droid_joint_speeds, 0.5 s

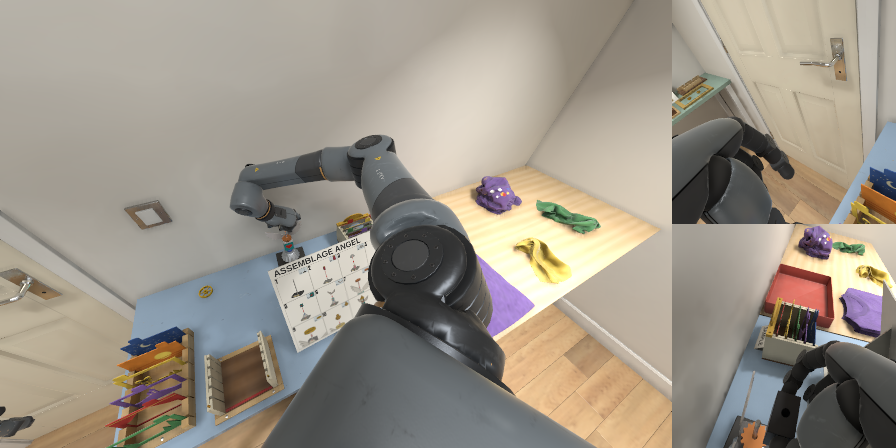R joints 61 69 -76 77 -117 89 -15, 570 -419 243, 37 -10 -92, -64 -74 -18, 19, tips 18 22 108, 26 70 109, 6 45 64, -14 43 57. L joints 48 79 -51 116 -129 67 -88, 547 209 331, 11 -26 -96, -85 -52 4, 26, tips 17 -17 123, 26 -75 125, 6 -43 75, -13 -40 66. Torso joints 844. Base. Head -55 45. Camera 97 -67 802, 41 -58 -70, -82 -57 0

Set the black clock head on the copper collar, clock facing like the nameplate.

[0.01, -0.09, -0.01, -0.18, -0.04, -0.03, -0.06, 0.96, 0.000, 0.000, 0.000, 0.000, 0.000, 0.000, 0.000, 0.000, 0.000, 0.000, 0.000, 0.000, 0.00, 0.00, 0.00, 0.00, 0.00, 0.00, 0.00, 0.73, 0.000, 0.000, 0.000, 0.000, 0.000, 0.000, 0.000, 0.000, 0.000, 0.000, 0.000, 0.000, 0.000, 0.000, 0.000, 0.000, 0.00, 0.00]
